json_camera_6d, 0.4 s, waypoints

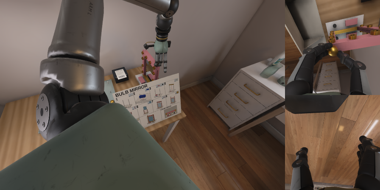R 263 923 700, 8 67 74, 73 -54 42, 126, tips 0 -79 143, 23 77 145, 0 78 144, -23 78 145. L 101 -207 694, 0 60 80, -13 -79 60, 21, tips 0 21 145, 23 -9 146, 0 -18 146, -23 -85 143. Base. Head 49 53. Camera 1486, 0 -60 -80
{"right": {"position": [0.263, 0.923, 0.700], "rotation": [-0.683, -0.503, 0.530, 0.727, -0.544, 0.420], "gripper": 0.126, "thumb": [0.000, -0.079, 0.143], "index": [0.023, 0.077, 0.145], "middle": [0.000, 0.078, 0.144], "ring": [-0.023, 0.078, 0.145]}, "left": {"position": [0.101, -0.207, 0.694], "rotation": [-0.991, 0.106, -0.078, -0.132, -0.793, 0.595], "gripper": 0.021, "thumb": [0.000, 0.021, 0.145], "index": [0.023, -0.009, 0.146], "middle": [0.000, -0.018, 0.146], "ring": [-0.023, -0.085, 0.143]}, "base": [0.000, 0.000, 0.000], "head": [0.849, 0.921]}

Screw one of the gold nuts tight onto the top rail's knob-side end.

{"right": {"position": [0.263, 0.923, 0.700], "rotation": [-0.683, -0.503, 0.530, 0.727, -0.545, 0.418], "gripper": 0.126, "thumb": [0.000, -0.080, 0.143], "index": [0.023, 0.077, 0.145], "middle": [0.000, 0.078, 0.144], "ring": [-0.023, 0.078, 0.144]}, "left": {"position": [0.098, -0.201, 0.690], "rotation": [-0.718, -0.554, 0.422, 0.696, -0.574, 0.431], "gripper": 0.007, "thumb": [0.000, 0.009, 0.142], "index": [0.023, -0.003, 0.144], "middle": [0.000, -0.010, 0.144], "ring": [-0.023, -0.088, 0.140]}, "base": [0.001, 0.000, -0.001], "head": [0.847, 0.921]}
